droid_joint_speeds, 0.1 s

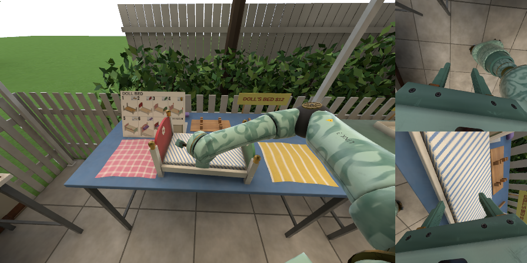R joints 93 35 -104 118 81 -109 57, 502 -169 957, 54 -23 -81, 74 -32 59, 81. L joints 77 75 -47 131 160 -146 86, 338 333 1102, -1 1 -100, -48 -88 0, 50. Torso joints 339. Base. Head -18 38. Camera 147 -26 1387, 75 -24 -62, -31 -95 0

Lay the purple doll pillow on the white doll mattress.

[0.13, 0.35, 0.05, 0.25, 0.07, 0.02, -0.16, 0.27, 0.01, 0.01, 0.00, 0.02, 0.01, 0.00, 0.02, 0.54, 0.000, 0.000, 0.000, 0.00, 0.00, 0.00]
